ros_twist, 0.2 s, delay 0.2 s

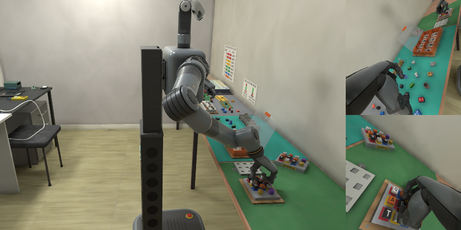R 317 -396 36, -13 0 -99, 95 -27 -13, 6, tips 17 28 108, 25 57 104, 6 44 74, -13 40 66. L 298 400 171, 1 0 -100, -79 61 -1, 27, tips 17 -17 107, 27 -76 109, 6 -44 75, -13 -40 67. Base. Camera -182 -1232 644, 14 93 -34, 99 -14 2

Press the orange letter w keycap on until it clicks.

right_twist: {linear: {x: -0.005, y: 0.004, z: 0.074}, angular: {x: -0.02, y: -0.15, z: 0.00}}
right_gripper: {position: 0.012}
right_thumb: {thumb_x: 0.000, thumb_y: 0.000, thumb_z: 0.000}
right_index: {index_x: 0.000, index_y: 0.013, index_z: 0.007}
right_middle: {middle_x: 0.000, middle_y: 0.000, middle_z: 0.000}
right_ring: {ring_x: 0.000, ring_y: 0.000, ring_z: 0.000}
left_twist: {linear: {x: 0.000, y: 0.000, z: 0.000}, angular: {x: 0.00, y: 0.00, z: 0.00}}
left_gripper: {position: 0.027}
left_thumb: {thumb_x: 0.000, thumb_y: 0.000, thumb_z: 0.000}
left_index: {index_x: 0.000, index_y: 0.000, index_z: 0.000}
left_middle: {middle_x: 0.000, middle_y: 0.000, middle_z: 0.000}
left_ring: {ring_x: 0.000, ring_y: 0.000, ring_z: 0.000}
cmd_vel: {linear: {x: 0.000, y: 0.000}, angular: {z: 0.00}}
